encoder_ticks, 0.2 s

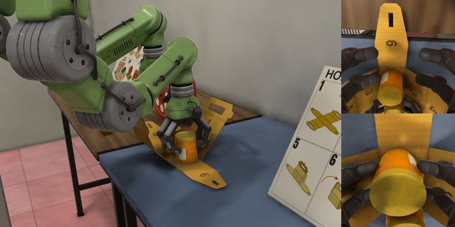R joints -31 -16 47 74 132 132 -12, 402 -4 33, 0 0 -100, -100 9 0, 44, tips 18 -30 133, 18 30 132, -18 29 131, -18 -30 132. L joints -3 -30 69 74 61 -150 -121, 426 181 110, 0 0 -100, 100 -9 0, 47, tips 19 32 131, 18 -31 131, -18 -31 130, -18 31 130. Torso joints 723. Base. Camera -110 -845 439, 47 83 -29, 86 -51 -8
1697,1863,2585,2887,3546,3553,1907,44,18,-30,133,18,30,132,-18,29,131,-18,-30,132,2014,1712,2828,2892,2745,346,672,47,19,32,131,18,-31,131,-18,-31,130,-18,31,130,723,0,0,2048

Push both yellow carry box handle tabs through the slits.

1696,1863,2586,2888,3546,3553,1907,28,18,-26,135,18,14,125,-18,14,125,-18,-15,126,2014,1712,2828,2892,2745,346,672,47,19,32,131,18,-31,131,-18,-32,131,-18,32,131,723,0,0,2048
